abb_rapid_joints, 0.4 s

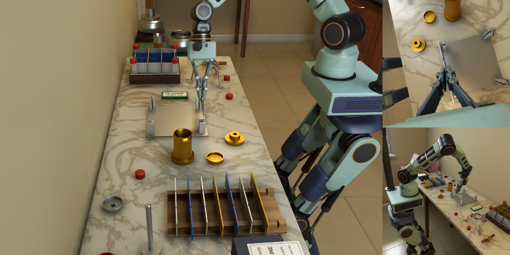R joints 56 48 56 108 -27 47 -80, 485 -22 111, -1 33 -94, 100 0 -1, 2. Torso joints 387. Base. Camera 611 1157 704, -6 -85 -53, -100 7 1
MoveAbsJ [55.8,48.0,56.2,108.3,-26.8,47.3,-79.8], vmax, fine, tool0;
g_MoveTo 1.7;
Set_torso [387.3];
Set_base [0.0,0.0,0.0];

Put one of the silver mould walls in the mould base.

MoveAbsJ [54.6,50.4,53.9,108.6,-28.5,44.0,-79.8], vmax, fine, tool0;
g_MoveTo 0.0;
Set_base [0.0,-0.2,0.0];
